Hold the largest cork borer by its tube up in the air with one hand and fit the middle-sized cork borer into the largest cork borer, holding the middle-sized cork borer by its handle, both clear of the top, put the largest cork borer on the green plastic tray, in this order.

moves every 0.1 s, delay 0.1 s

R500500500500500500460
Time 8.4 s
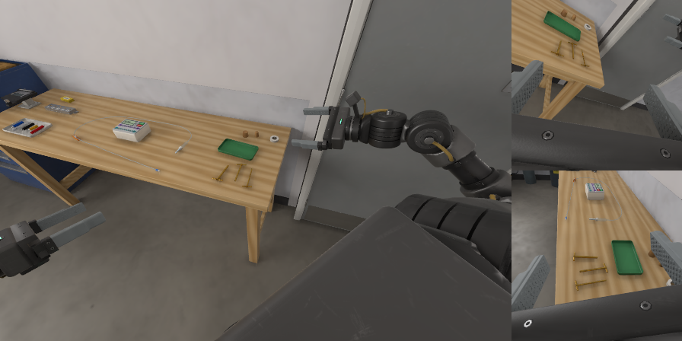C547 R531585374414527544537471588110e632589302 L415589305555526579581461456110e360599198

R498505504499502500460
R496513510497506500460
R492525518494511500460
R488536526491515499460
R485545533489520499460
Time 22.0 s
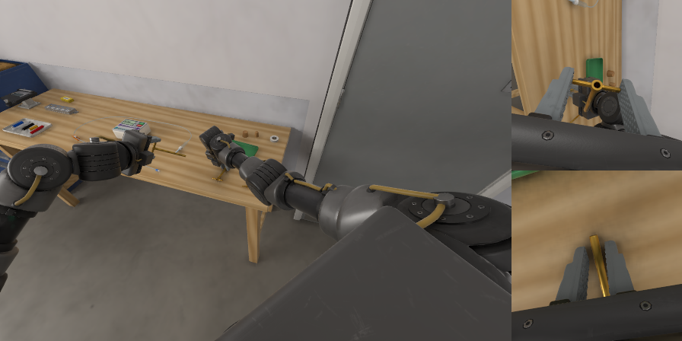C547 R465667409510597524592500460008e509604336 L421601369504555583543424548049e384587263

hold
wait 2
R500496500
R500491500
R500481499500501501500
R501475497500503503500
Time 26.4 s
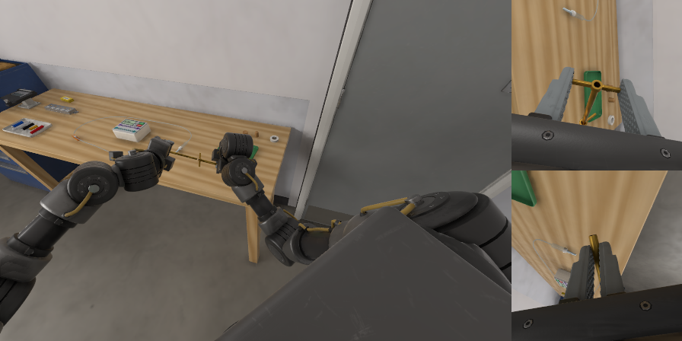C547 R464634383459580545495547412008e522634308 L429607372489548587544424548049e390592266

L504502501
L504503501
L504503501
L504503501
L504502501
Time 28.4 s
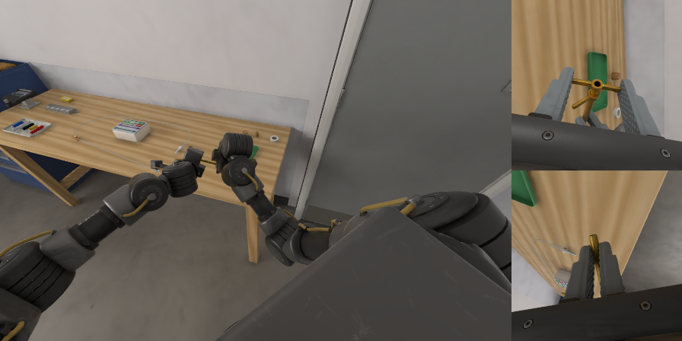C547 R464634383459580545495547412008e522634308 L448622379489548587544424548049e403593273

L505504501
L503502501
hold
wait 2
L501500500500500500519
hold
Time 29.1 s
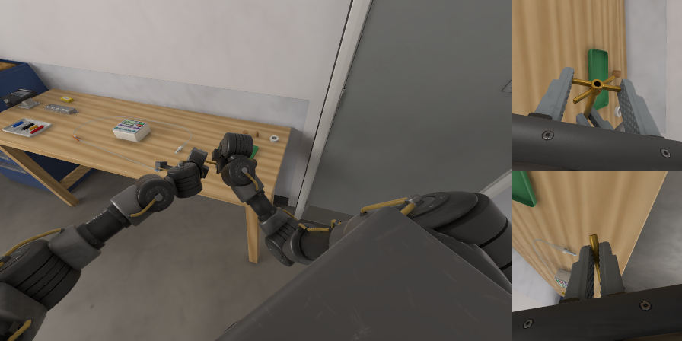C547 R464634383459580545494547412008e522634308 L449623379489548587544424548049e404593274

hold
hold
hold
hold
Le498494502
Le495480507
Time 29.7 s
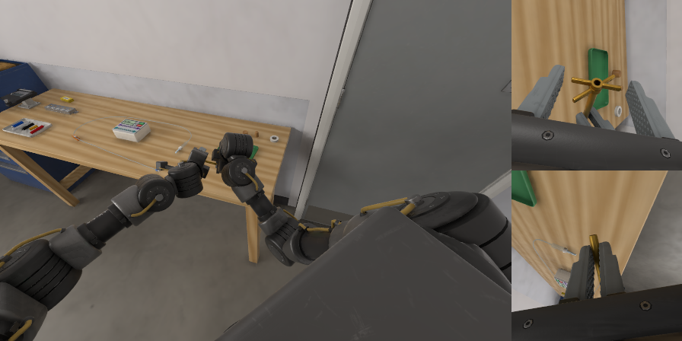C547 R464634383459580545495547412008e522634308 L449623379489548587544424548068e404593274

Le494467512
Le495461514
Le500460515
Le503460514
Le507458514
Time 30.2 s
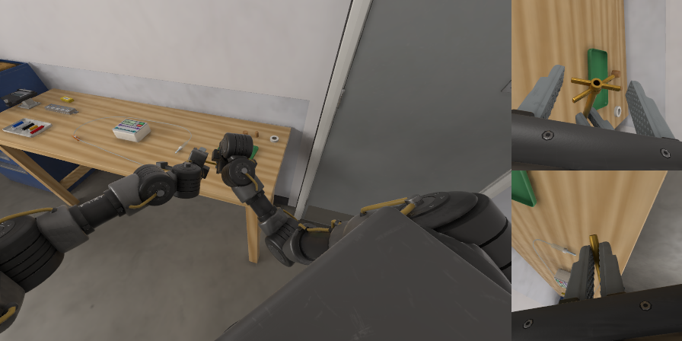C547 R464635383459580545495547412008e522634308 L449623379489548587544424548068e403574281

Le511460513
Le515459513
L499499499499500500500e514465510
L498497496e505479504
R501498502500501500500 L498492491e496488499
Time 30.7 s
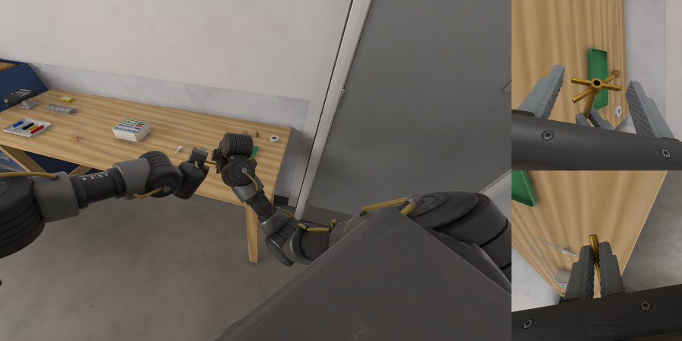C547 R464634383459580545495547412008e522634308 L449623379489548587544424548068e408557286

R504495507500502498500 L495485486e488488496
R509489517499503495500 L494475483
R515482528497504493500 L493464480
R520476538496506490500 L492454479
R524470546495507488500 L490445479e482465488
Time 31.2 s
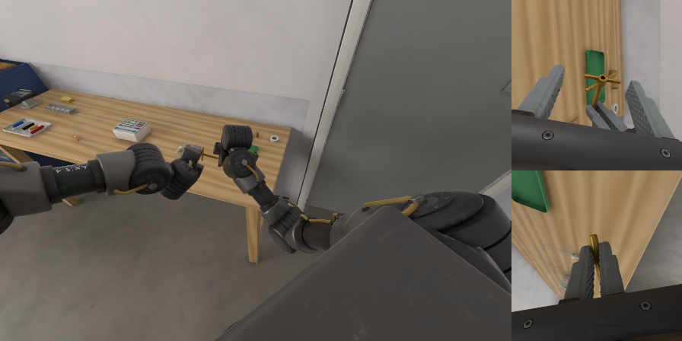C547 R469629391467583544494545411008e525626322 L446611371489549587544424548068e399548282

R528466551495508486500 L488440479e485459487
R529465552494508486500 L489438480e488458486
R529465552495509486500 L490440480e490459485
R529464552495509486500 L491447483e493461485
R528466549496508486500 L492457486
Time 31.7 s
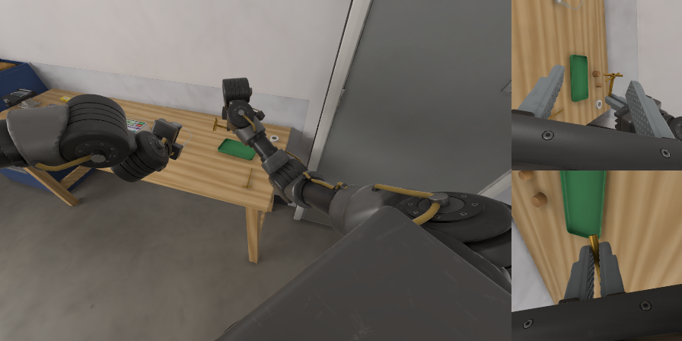C547 R483613417495592539491538408008e524600347 L441582360489548587544424548068e393528275

R525468545496507487500 L495469490
R520474538497506490500 L496480493
R514481527498504493500 L498491497
R508488517499502495500
R503494507
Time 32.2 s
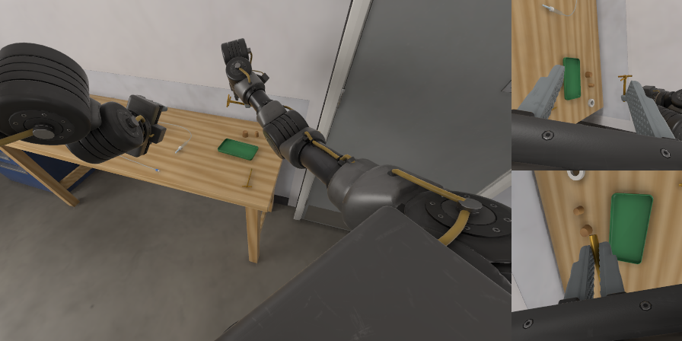C547 R494600436516594531487533407008e519574356 L439570357489549587544424548068e392521271

hold
hold
hold
hold
R499500500
hold
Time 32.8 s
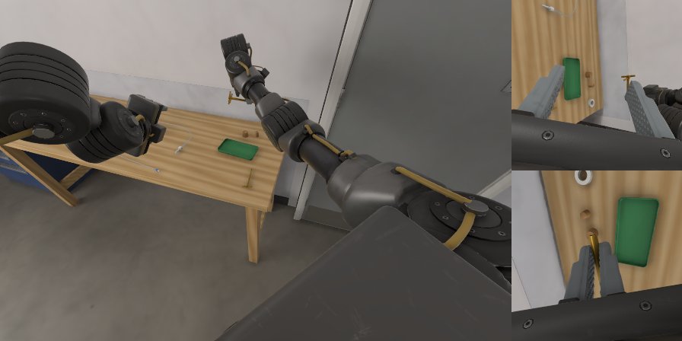C547 R494599437518593531488534407008e519573356 L439570357489549587544424548068e392521271

R499499500
hold
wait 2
R500501500
R500504500e499504500 L500504500e500504500
R500509500e499509500 L500509500e500509500
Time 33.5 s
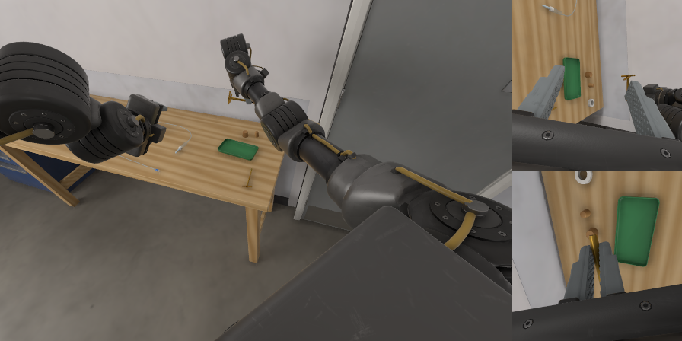C547 R494599437518593531488534407008e518573356 L439570357489549587544424548068e392521272

R500515500e499515500 L500516500e500516500
R500520500e500520500 L500520500e500520500
R500526500e500525499 L500526499e500525501
R500529500e500527499 L500529499e499527501
R500527500e500526499 L500527500e500526501
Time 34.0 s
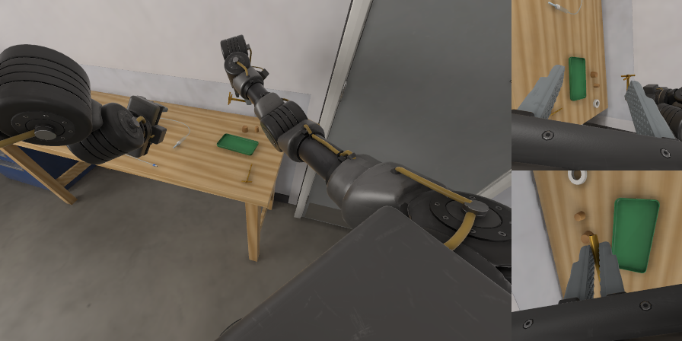C547 R494601437518593531488534407008e518574356 L439571357489549587544424548068e392522272

R500525499e500525500 L500525500e500525501
R500520500e500522500 L500521500e500522500
R500522499e500523500 L500523499e500523500
R500521500e500523500 L500522499e500522500
R500523500e500524500 L500523500e500523500
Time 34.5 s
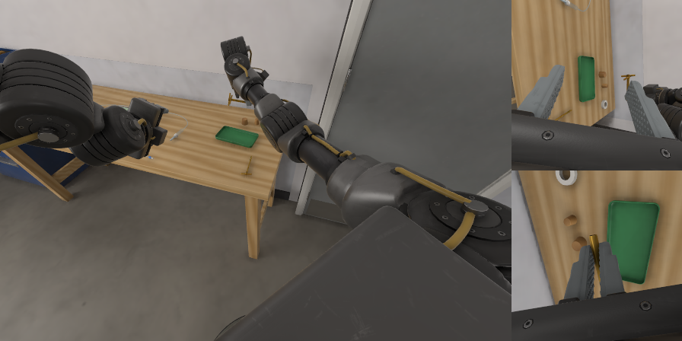C547 R494601437518593531488534407008e518574356 L439572357489549587544424548068e392522272

R500523500e500524500 L500523500e500524500
R500524499e500525500 L500524500e500525500
R500524500e500525500 L500524499e500524500
R500524500e500524500 L500524500e500524500
R500524500e500524500 L500524499e500524500
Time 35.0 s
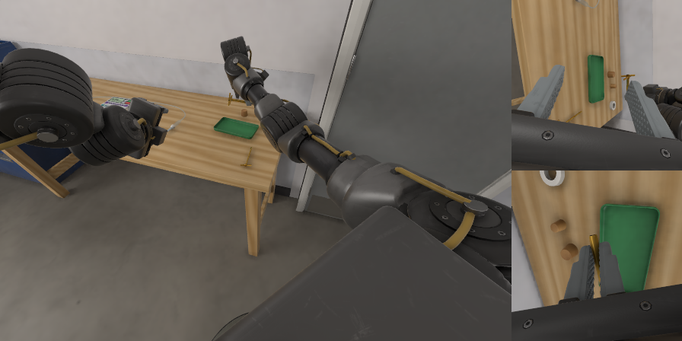C547 R494601437518593531488534407008e518574356 L439572357489549587544424548068e392522272

R500523499e500524500 L500524500e500524500
R500522500e500523500 L500522500e500523500
R500521500e500523500 L500522500e500523500
R500519500e500521500 L500519499e500521499
R500515499e500518501 L500515499e501517499
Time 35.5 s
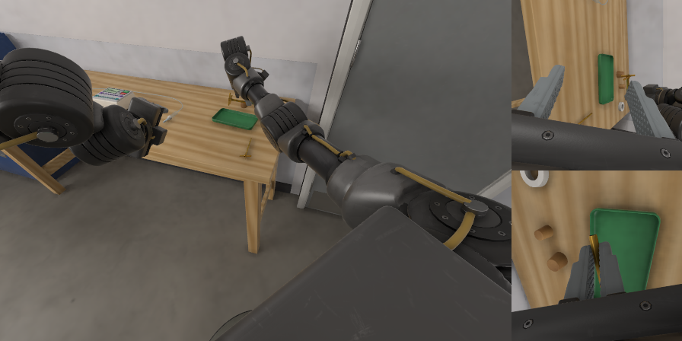C547 R494600437518593531488534407008e518573356 L439571357489549587544424548068e392522272

R500509500e500511500 L500509500e501510499
hold
hold
R500500499
hold
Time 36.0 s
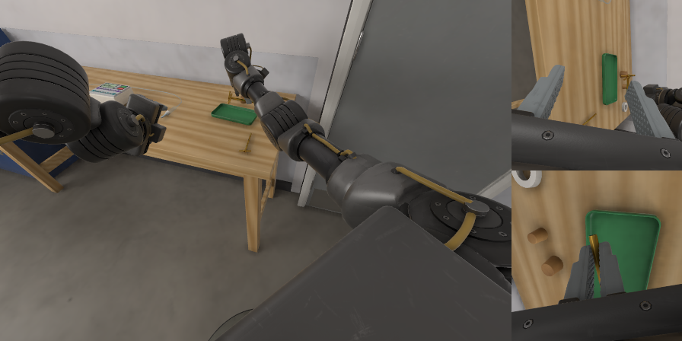C547 R494599437518593531488534407008e518573356 L439570357489549587544424548068e392521272

hold
R500507500501501500500
R499515500
R499523499501500499500
R499525500501500499500
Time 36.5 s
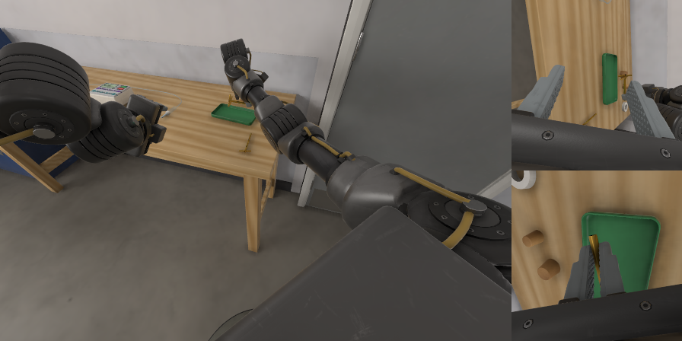C547 R493604437518593532487535407008e518576355 L439570357489549587544424548068e392521272

R499525499
R499520500501500500500
R500515499
R500509500501500500510
R500505500
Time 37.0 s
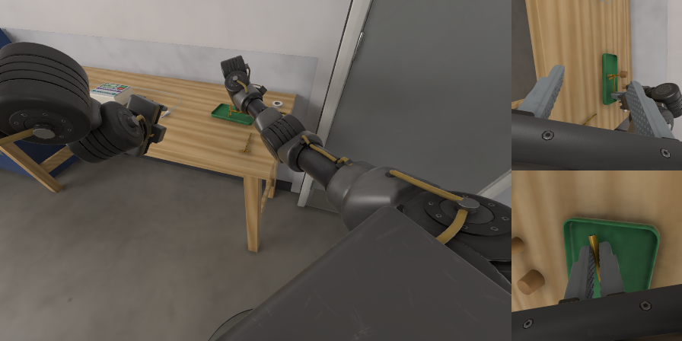C547 R493614437519592533487536408008e519582354 L439570357489549587544424548068e392521271

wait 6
R501499500
hold
hold
hold
R500496499
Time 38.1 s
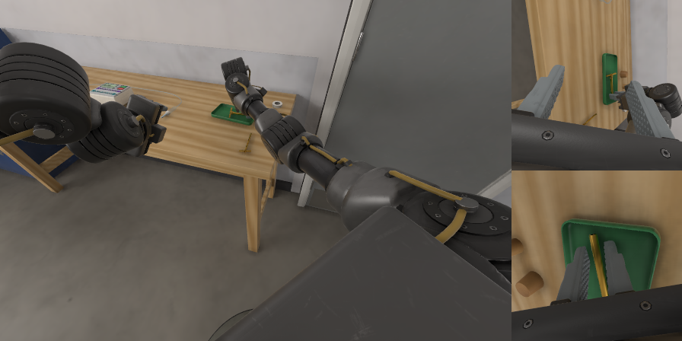C547 R493614437519592534487536408018e519582354 L439570357489549587544424548068e392521272

R499491498
R498482496
R497474494499500500500
R495464492
R494456491499499500537
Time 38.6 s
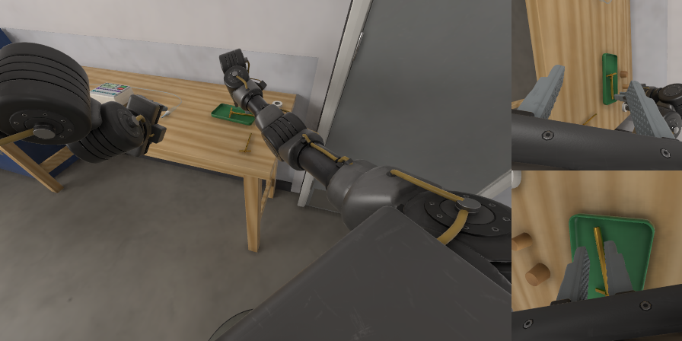C547 R492604435519592533487536407018e519578355 L439570357489549587544424548068e392521271

R495456490
R496460492500500500500
R497470494
R498480496
R499490498
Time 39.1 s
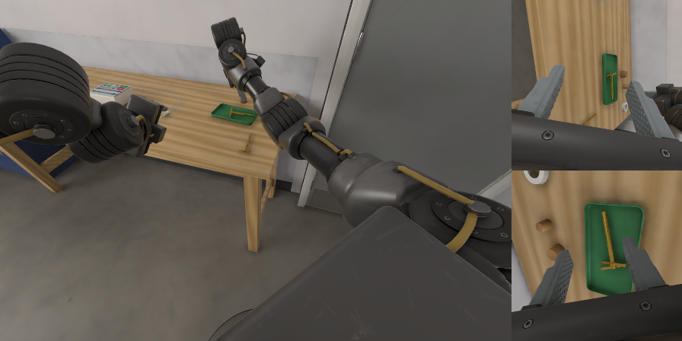C547 R490586431519592533488536407055e519570357 L439570357489549587544424548068e392521272

hold
hold
hold
hold
hold
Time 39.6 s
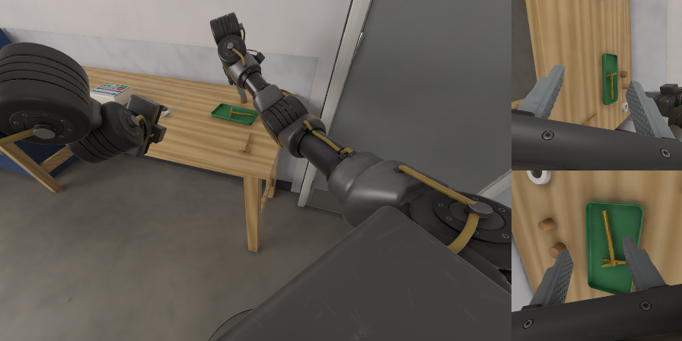C547 R490586431519593533488536407055e518570357 L439570357489549587544424548068e392521272

hold
hold
hold
hold
hold
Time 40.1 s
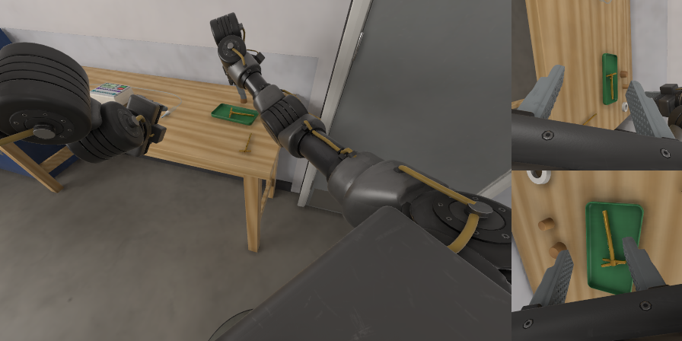C547 R490586431519593533488535407055e518570357 L439570357489549587544424548068e392521272

done
